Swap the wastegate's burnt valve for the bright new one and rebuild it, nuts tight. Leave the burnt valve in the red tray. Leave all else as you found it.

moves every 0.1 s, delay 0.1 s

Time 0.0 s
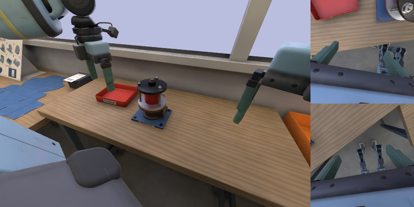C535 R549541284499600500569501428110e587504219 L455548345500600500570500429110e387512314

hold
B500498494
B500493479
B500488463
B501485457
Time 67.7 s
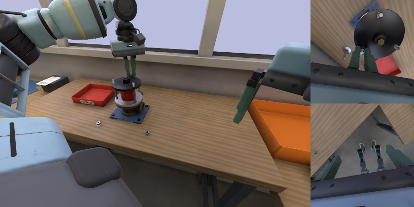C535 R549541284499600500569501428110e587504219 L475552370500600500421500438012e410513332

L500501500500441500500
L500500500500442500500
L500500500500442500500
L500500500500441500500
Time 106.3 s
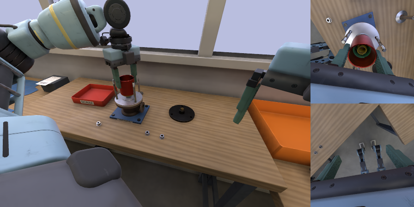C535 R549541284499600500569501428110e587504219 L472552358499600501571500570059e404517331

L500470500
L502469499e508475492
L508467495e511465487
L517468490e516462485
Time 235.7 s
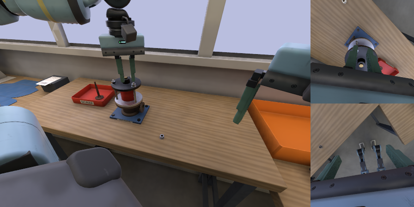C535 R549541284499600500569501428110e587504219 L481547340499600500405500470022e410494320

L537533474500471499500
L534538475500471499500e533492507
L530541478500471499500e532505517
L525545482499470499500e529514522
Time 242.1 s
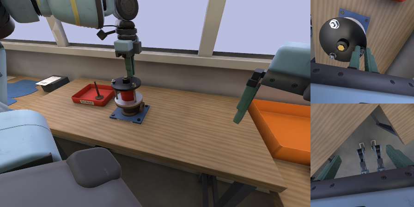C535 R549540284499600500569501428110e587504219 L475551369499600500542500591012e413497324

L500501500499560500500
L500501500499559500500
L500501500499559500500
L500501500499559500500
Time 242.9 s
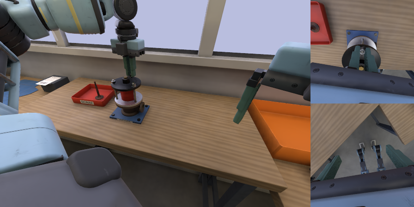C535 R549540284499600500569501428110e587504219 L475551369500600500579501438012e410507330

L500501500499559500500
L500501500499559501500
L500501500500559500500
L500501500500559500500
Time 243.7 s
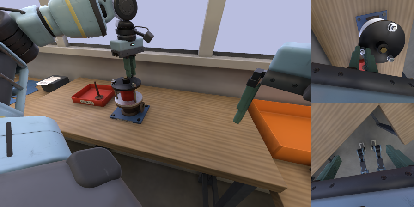C535 R549540284499600500569501428110e587504219 L475551370499600500422499437012e410513332

L500501499500558500500
L500501499499559500500
L500501499499559500500
L500501499499559500500
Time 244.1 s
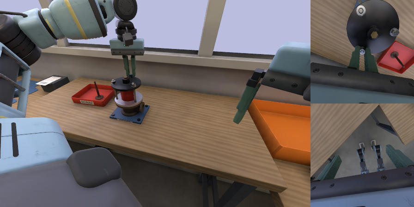C535 R549541284499600500569501428110e587504219 L475551369499600500402499522012e410515333

L500501499499555500500
L500501499500535500500
L500501499500515500510
hold
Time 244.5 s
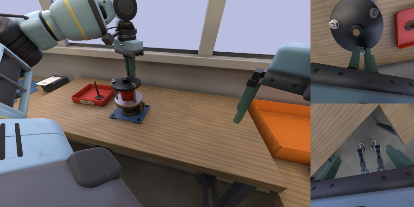C535 R549541284499600500569501428110e587504219 L475551369499600500428499570017e410515334

hold
hold
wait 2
L500499501500475500500e501501501
L500499501500450500500
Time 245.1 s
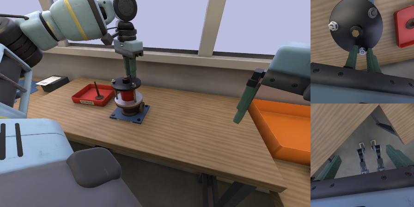C535 R549540284499600500569501428110e587504219 L475551369499600500425499566022e410516334

L500500500500442500500
L500500500500442500500
L500500500501441500500
L500500500501441500500
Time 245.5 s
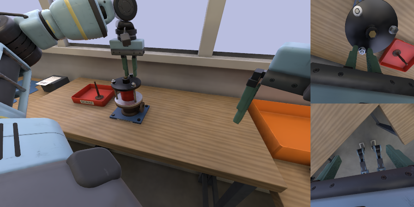C535 R549541284499600500569501428110e587504219 L475551370500600500401500485022e410514333

L500500500500441500500
L500500500500441500500e501497499
L500500500500441500500
L500500500500442500500
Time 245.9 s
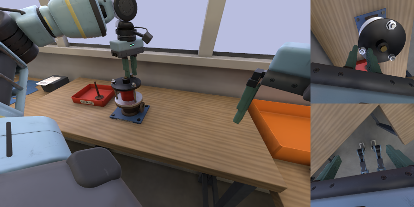C535 R549541284499600500569501428110e587504219 L475551369499600500451500413022e410512332

L500500500500442500500
L500500500500441500500
L500500500500441500500
L500499500500441500500
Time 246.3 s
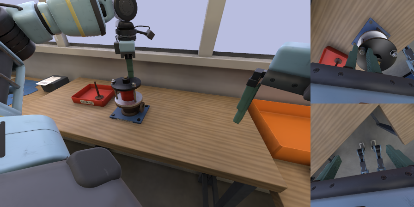C535 R549540284499600500569501428110e587504219 L475551369499600500537500407022e410509330

L500500500501441500500
L500500500501441500500
L500500500500441500500e501494497
L500500500500441500500
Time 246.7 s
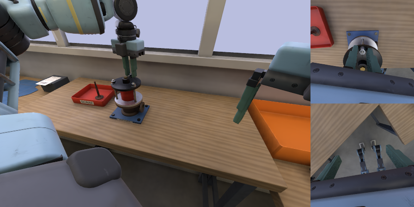C535 R549540284499600500569501428110e587504219 L475551370499600500596501471022e411505328

L500500500500442500500
L500500500500442500500
L500500500501441500500
L500500500501442500500
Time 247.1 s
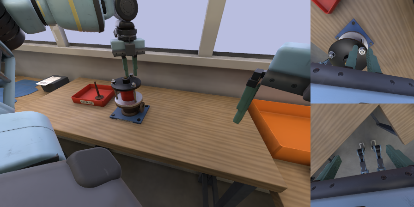C535 R549541284499600500569501428110e587504219 L475552370499600500582501557022e412500326

L500499500500449499500
L500500500500459500478
L500500500500477500500
L500500500500496500500
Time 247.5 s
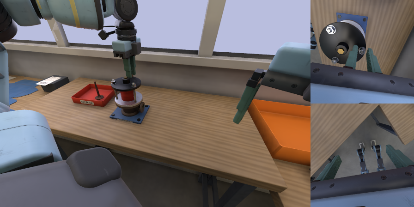C535 R549541284499600500569501428110e587504219 L475552369499600500526501596014e414497324

L500500500500524500500
L500500500500547500500
L500500500500557500500
L500500500500559500500
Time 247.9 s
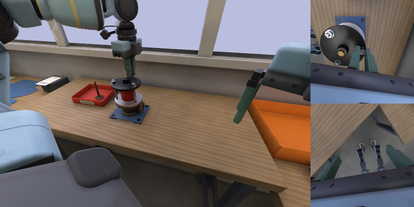C535 R549541284499600500569501428110e587504219 L475551369499600500566500575012e412501326

L500500500499559500500
L500500500499559500500
L500500500499559500500
L500500500500558500500
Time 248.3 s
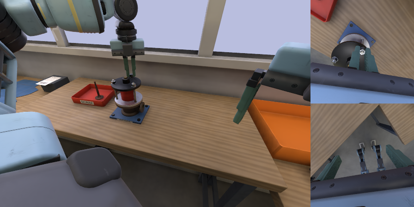C535 R549541284499600500569501428110e587504219 L475552370499600500600501495012e411506329

L500500500500558500500
L500500500500559500500
L500500500499559500500
L500500500500559501500
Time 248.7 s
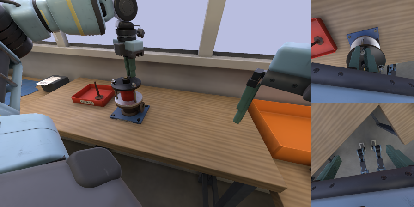C535 R549541284499600500569501428110e587504219 L475552370500600500558500419012e410509331

L500500500500559500500
L500500500499559500500
L500500500500559500500
L500500500500558500500
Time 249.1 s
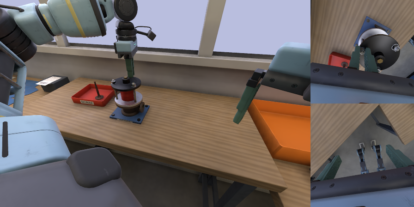C535 R549541284499600500569501428110e587504219 L475552369499600500473500404012e410512332

L500500500500558500500
L500500500500559500500
L500500501500559500500
L500501501499559500500
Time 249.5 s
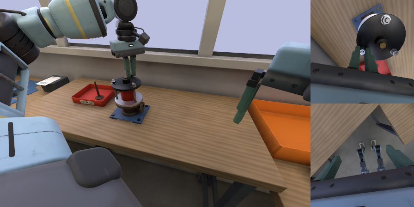C535 R549541284499600500569501428110e587504219 L475552369499600500408499461012e410514333

L500501501499559500500
L500501501500559500500
L500501501500557500500e500507503
L501501501500552500510
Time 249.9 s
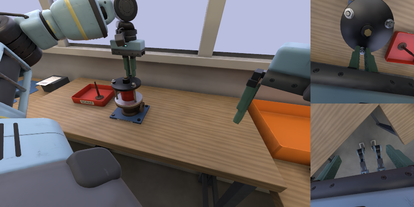C535 R549541284499600500569501428110e587504219 L475552370499600500412499548012e410516334

L501501500500532500500
hold
hold
hold
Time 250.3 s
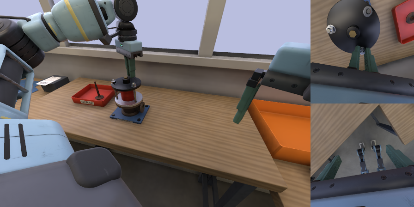C535 R549541284499600500569501428110e587504219 L475552369499600500437499577012e410516334

hold
L500500500
hold
hold
L500500500500475500500
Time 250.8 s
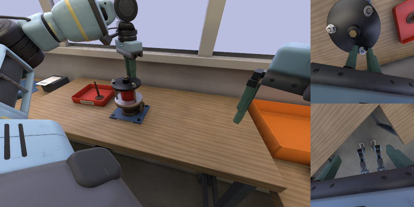C535 R549541284499600500569501428110e587504219 L475552369499600500436499577022e410516334

L500500500500450500500
L500499500500442500500
L500500500501442500500
L500500500501442500500
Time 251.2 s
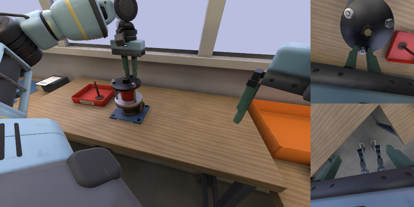C535 R549541284499600500569501428110e587504219 L475552370499600500400499507022e410514333

L500500500500441500500e499499499
L500500500500441500500
L499500501500441500500
L500499500501441500500
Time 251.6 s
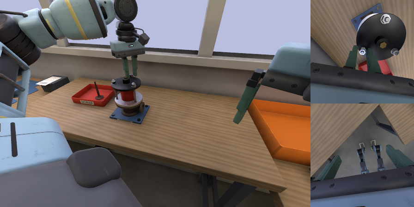C535 R549541284499600500569501428110e587504219 L475552370499600500433499426022e410513332

L500500500501441500500
L500500500500441500500
L500500500500441500500
L500500500500442500500
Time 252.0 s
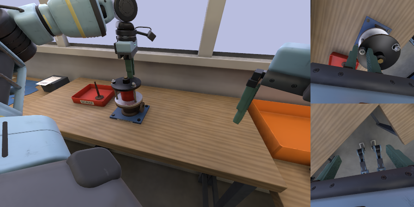C535 R549541284499600500569501428110e587504219 L475552370499600500516500401022e410510331

L500500500500442500500e500496498
L500499500500441500500
L500500500500441500500
L500500500501441500500
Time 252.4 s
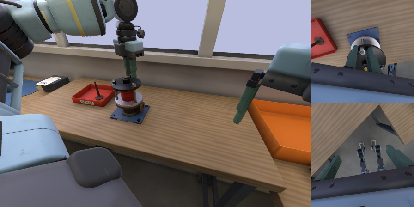C535 R549541284499600500569501428110e587504219 L475552370499600500587501451022e411507330

L500500500501441500500
L500500500500441500500
L500500500500442500500
L500500500501442500500
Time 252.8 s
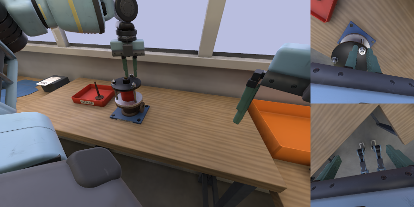C535 R549541284499600500569501428110e587504219 L475552370499600500593501538022e412503327

L500499500501443500500
L500499500500449499500
L500500500500459499478
L500500500500477500500
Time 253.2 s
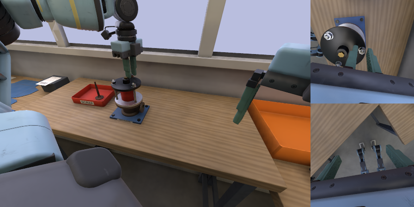C535 R549541284499600500569501428110e587504219 L475552370500600500541500591019e413498325

L500500500500497500500
L500500500500524500500
L500500500500547500500
L500500500500557500500
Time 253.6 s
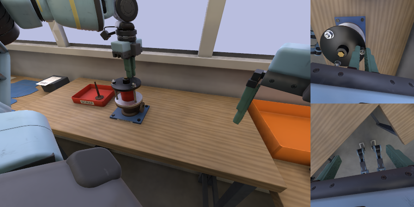C535 R549541284499600500569501428110e587504219 L475552370499600500566501575012e412500326

L500500500500559500500
L500500500499559500500
L500500500499559500500
L500500500500559500500
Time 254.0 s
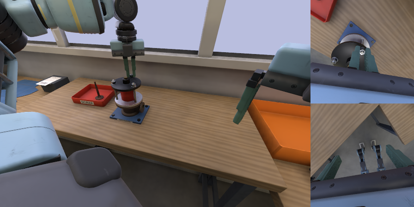C535 R549541284499600500569501428110e587504219 L475552370500600500600500494012e411505329

L500500500500558500500
L499500499500558500500
L499500500500559500500
L499500500499559501500
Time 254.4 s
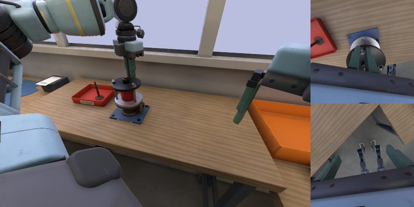C535 R549541284499600500569501428110e587504219 L475552370500600500558500419012e410509330

L499500500500559501500
L499500500500559500500
L499500500500559500500
L499501500500559501500
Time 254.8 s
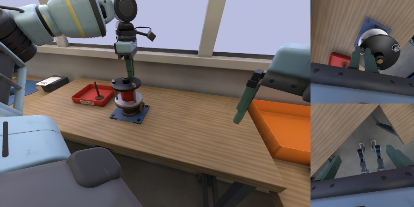C535 R549541284499600500569501428110e587504219 L475552369500600500472500404012e410512332

L499501500500558501500
L499501500500558500500
L499501501499559500500e501508504
L499501501499559500500
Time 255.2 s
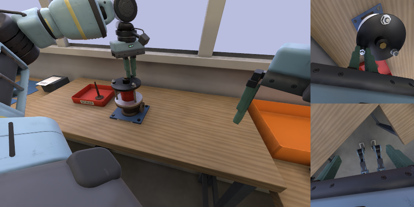C535 R549541284499600500569501428110e587504219 L475552369499600500408499462012e410514333

L500501501500559500500
L500501501500559500500
L500501501500557500500
L500501501500551500500
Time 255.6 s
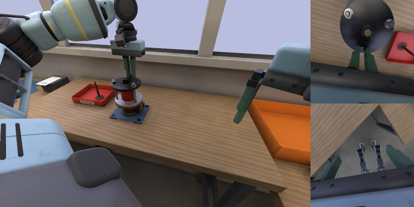C535 R549541284499600500569501428110e587504219 L475552369499600500412499547012e410516334

L500501501500541500510
L500501501500524500500
hold
hold
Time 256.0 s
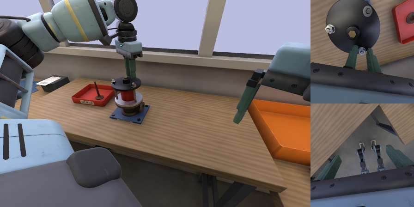C535 R549541284499600500569501428110e587504219 L475552370499600500437499578022e410516334

hold
hold
L500500499500475500500
L500500499500450500500
L500499500501442500500
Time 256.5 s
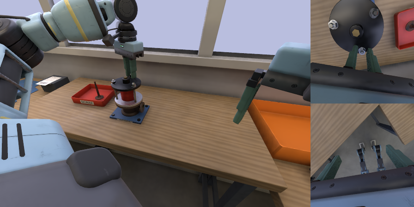C535 R549541284499600500569501428110e587504219 L475552369499600500413499549022e410516334

L500499501501442500500e500491496
L501500500500441500500
L500500500500441500500
L500500500501441500500
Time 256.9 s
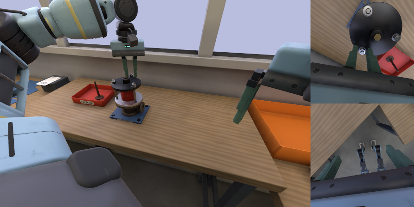C535 R549541284499600500569501428110e587504219 L475552370499600500407499463022e410512332

L500500500501441500500
L500500500500441500500
L500500500500441500500
L500500500500442500500
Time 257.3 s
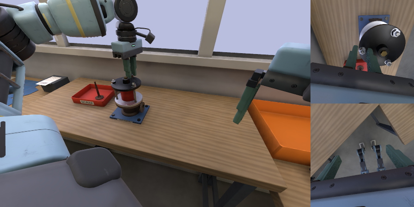C535 R549541284499600500569501428110e587504219 L475552370499600500471500404022e410509331

L500499500501442500500
L500500500501441500500
L500500499500441500500
L500500500500441500500
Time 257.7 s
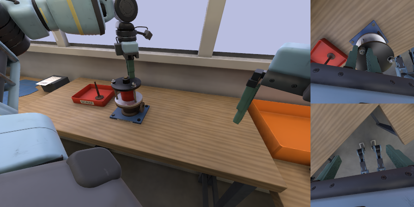C535 R549541284499600500569501428110e587504219 L475552369499600500557500418022e411505329

L500499500501441500500
L500500500501442500500
L500500500500442499500
L500500500500441499500
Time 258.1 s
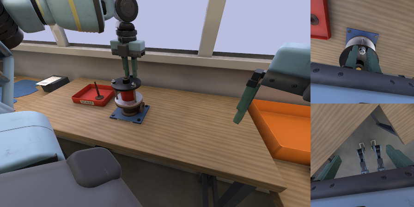C535 R549541284499600500569501428110e587504219 L475552369499600500600501493022e412500326

L500499500500441500500
L500500500500441500500
L500500500501442500500e504489493
L500500500501447500500
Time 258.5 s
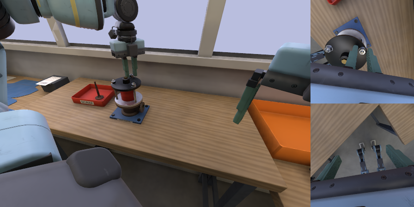C535 R549541284499600500569501428110e587504219 L475552369499600500568501574022e414495323

L500500500500455500478
L500500500500473500500
L500500500500494500500
L500500500500523500500
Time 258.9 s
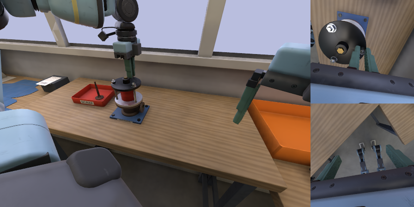C535 R549541284499600500569501428110e587504219 L475552369499600500532500595012e416492321

L500500500500547500500
L500500500500557500500
L500500499499559500500
L500500499499559500500
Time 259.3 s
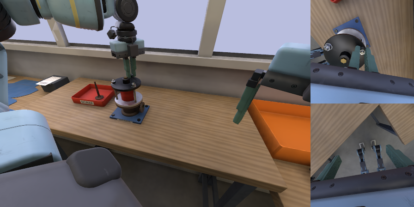C535 R549541284499600500569501428110e587504219 L475552369499600500590501543012e412499325

L500500499499559500500
L500500499499559500500
L500500499499559500500
L500500499499558500500
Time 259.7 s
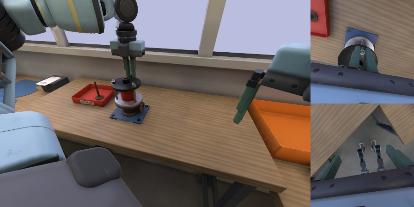C535 R549541284499600500569501428110e587504219 L475552369500600500590500456012e411504328

L500500499500558500500
L500500500500559500500
L499500500499559501500
L499500500499559501500
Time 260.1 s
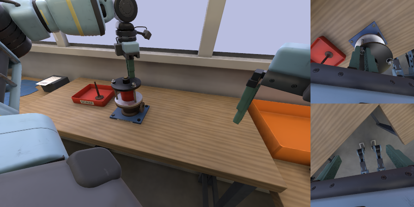C535 R549541284499600500569501428110e587504219 L475552370499600500522500402012e410508330

L499500500500559500500
L500500500500559500500
L500500500500559500500
L500500500500558500500
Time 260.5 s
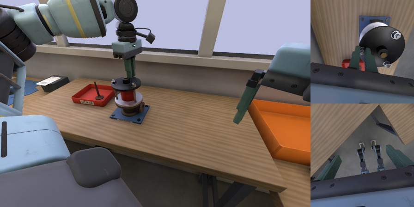C535 R549541284499600500569501428110e587504219 L475552369499600500437500422012e410511332

L500500500499558500500
L500500500499559500500
L500501500500559500500
L500501500500559500500
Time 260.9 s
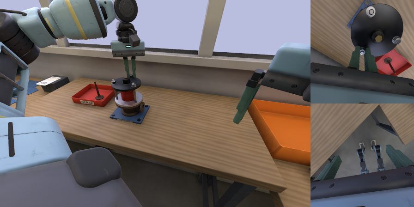C535 R549541284499600500569501428110e587504219 L475552369499600500400499500012e410513333

L500501500500558500500
L500501500499554500500
L500501500499546500510
L500501500500527500500
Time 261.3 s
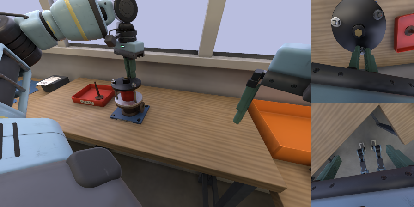C535 R549541284499600500569501428110e587504219 L475552369499600500431499572020e410515333

hold
hold
hold
hold
L500499500500475500500
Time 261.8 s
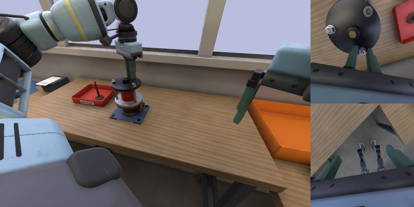C535 R549541284499600500569501428110e587504219 L475553369499600500436499577022e410515333

L500499500500450500500e501499500
L500500500500442500500
L500501500500442500500
L500500500501441500500
